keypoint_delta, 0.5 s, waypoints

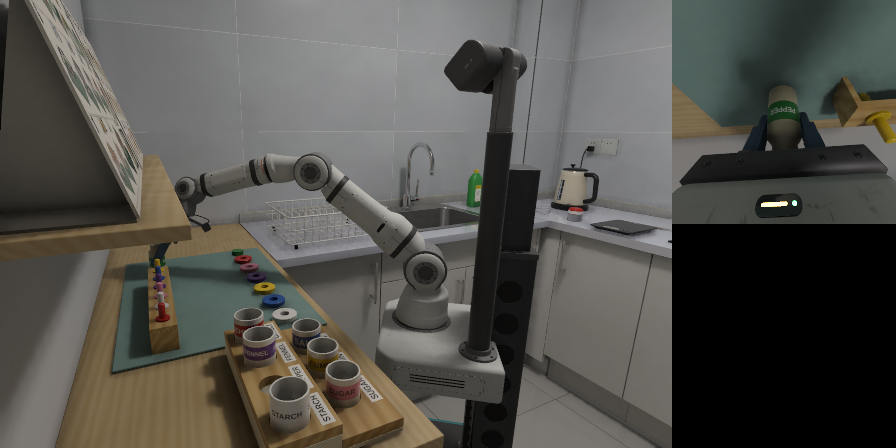R -523 375 1076, -45 86 -22, 44 0 -90, 42. Base. Camera 435, 0 24 97, 100 0 0

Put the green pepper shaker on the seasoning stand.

R507438491504500492496500510 B500500500
